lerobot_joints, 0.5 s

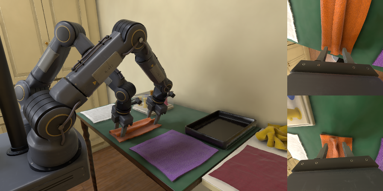R joints -8 53 -5 83 12 44 -3, 548 -64 36, 0 41 -91, 0 -91 -41, 48. L joints -59 63 -14 92 -18 61 61, 351 -56 37, 1 41 -91, -1 -91 -41, 48. Torso joints 495. Base. Camera -9 -745 412, 58 77 -27, 79 -61 -7
{"right_j1.pos": -7.8, "right_j2.pos": 53.1, "right_j3.pos": -4.6, "right_j4.pos": 82.7, "right_j5.pos": 11.6, "right_j6.pos": 44.4, "right_j7.pos": -3.2, "right_grip.pos": 44, "left_j1.pos": -58.8, "left_j2.pos": 63.2, "left_j3.pos": -14.4, "left_j4.pos": 92.3, "left_j5.pos": -17.5, "left_j6.pos": 60.7, "left_j7.pos": 61.3, "left_grip.pos": 44, "t1.pos": 494.5, "forward.pos": 0.0, "left.pos": 0.0, "turn_left.pos": 0.0}

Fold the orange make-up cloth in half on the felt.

{"right_j1.pos": -20.2, "right_j2.pos": 55.1, "right_j3.pos": -14.6, "right_j4.pos": 81.0, "right_j5.pos": 3.9, "right_j6.pos": 47.0, "right_j7.pos": 8.9, "right_grip.pos": 52, "left_j1.pos": -53.3, "left_j2.pos": 55.8, "left_j3.pos": -12.1, "left_j4.pos": 100.7, "left_j5.pos": -16.0, "left_j6.pos": 47.0, "left_j7.pos": 57.6, "left_grip.pos": 53, "t1.pos": 494.5, "forward.pos": 0.0, "left.pos": 0.0, "turn_left.pos": 0.0}
